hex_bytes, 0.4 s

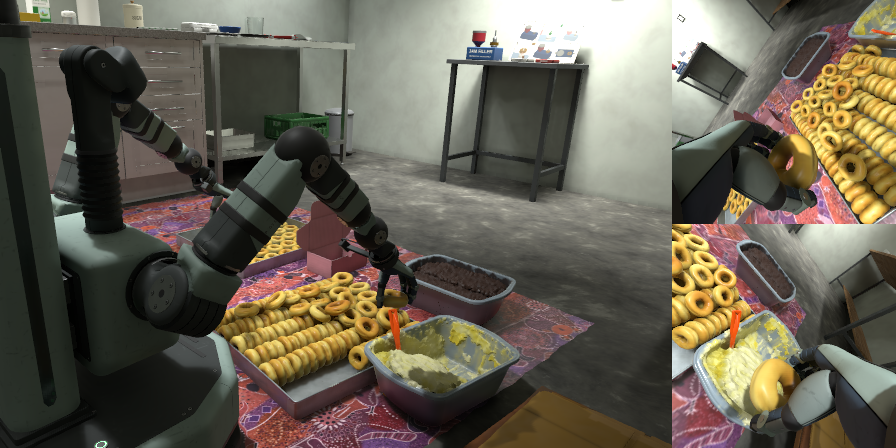R 149 530 1069, -3 100 -5, 79 6 61, 61, tips 13 2 105, 18 76 106, 3 76 105, -10 72 102. L -290 456 1382, 0 100 0, -72 0 -69, 60, tips 12 -3 104, 18 -76 105, 3 -76 105, -11 -71 102. Base. Camera 834, 1 31 95, 100 -4 0

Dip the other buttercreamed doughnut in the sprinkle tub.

86E5814E873981C4E449B8008008008008008008008008008008008008008008008008008004A7800800800800800800800800800800800800800800800
